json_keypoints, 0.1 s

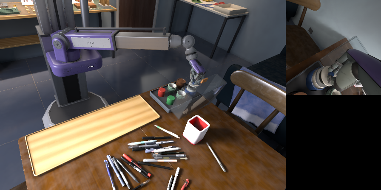R 714 538 115, 4 -14 -99, 95 30 -1, 7, tips 15 36 122, 24 56 122, 6 59 123, -8 29 64, -17 31 57. Base. Camera 1216 -217 682, -61 47 -64, 54 84 10
{"arm": {"points": [709.3, 554.7, 233.2, 700.9, 533.6, 114.6, 726.8, 541.7, 114.5], "thumb": [14.9, 35.6, 121.8], "index": [23.7, 56.3, 121.6], "middle": [6.2, 59.1, 123.4], "ring": [-7.9, 29.0, 64.3], "little": [-17.0, 31.2, 56.5]}, "base": [0.0, 0.0, 0.000]}

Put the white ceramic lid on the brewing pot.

{"arm": {"points": [708.5, 552.7, 232.1, 703.2, 534.9, 113.1, 722.3, 540.8, 113.0], "thumb": [15.0, 45.9, 118.7], "index": [22.9, 53.2, 121.0], "middle": [5.9, 52.0, 120.3], "ring": [-8.2, 29.3, 62.8], "little": [-16.1, 31.0, 57.8]}, "base": [-0.1, 0.1, -0.001]}
